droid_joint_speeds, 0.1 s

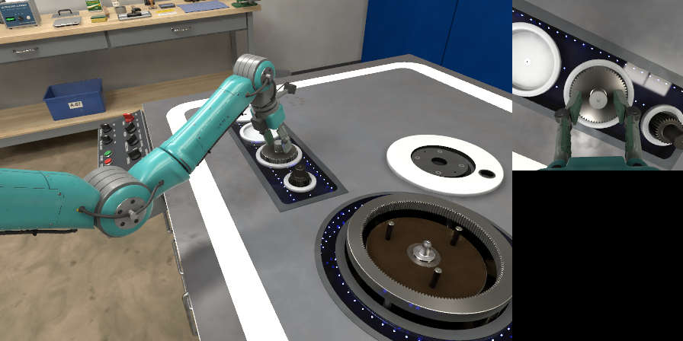R joints 18 48 66 0 -94 0, 1080 -249 47, 32 -10 -94, -31 -95 0, 50. Camera 322 -559 538, 73 37 -58, 42 -91 -5

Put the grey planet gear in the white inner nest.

[0.01, 0.09, 0.17, 0.00, -0.26, -0.01, 0.48]
